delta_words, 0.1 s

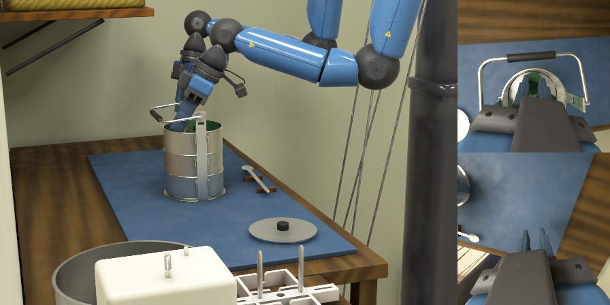R -124 380 1885, -19 97 -18, -68 0 73, 20. L -116 352 1564, -50 87 -1, -3 -1 100, 20. Base. Camera 523, 0 26 97, 100 1 0

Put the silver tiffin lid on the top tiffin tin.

L right 3 up 20 tipaway 0 B500500500
